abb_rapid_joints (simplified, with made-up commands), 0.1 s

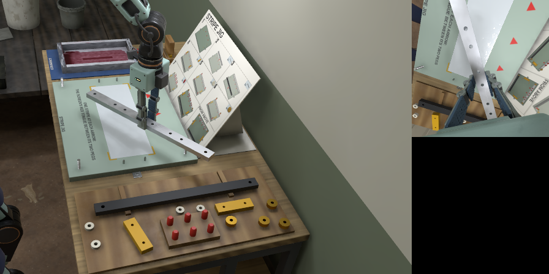R joints -25 42 -29 104 29 42 33, 521 25 107, -1 -1 -100, 79 61 -1, 29. Torso joints 429. Base. Camera 241 -1023 943, 32 71 -63, 94 -32 12
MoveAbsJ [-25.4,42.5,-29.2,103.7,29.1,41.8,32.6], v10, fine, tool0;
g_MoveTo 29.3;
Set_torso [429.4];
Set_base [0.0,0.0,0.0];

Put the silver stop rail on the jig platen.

MoveAbsJ [-30.6,46.1,-32.6,98.2,32.0,45.6,44.9], v300, fine, tool0;
g_MoveTo 0.0;
Set_torso [428.5];
